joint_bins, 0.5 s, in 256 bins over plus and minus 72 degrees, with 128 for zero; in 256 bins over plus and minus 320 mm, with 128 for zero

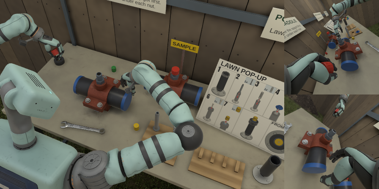R joints 98 77 -66 111 123 -67 16, 522 -141 157, 0 0 -100, 50 86 0, 50, tips 12 8 104, 20 71 105, 6 71 105. L joints 92 84 -57 97 149 -81 3, 529 222 206, -13 -14 -98, -51 86 -6, 0, tips 11 -32 102, 20 -46 104, 5 -41 102. Torso joints 147. Base. Camera -129 -495 1018, 58 26 -77, 40 -92 -1

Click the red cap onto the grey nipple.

128 128 128 128 128 128 128 159 128 128 128 128 128 128 128 128 128 106 128 129 134 116 148 111 0 128 128 128 128 128 128 128 128 128 128 128 128 128
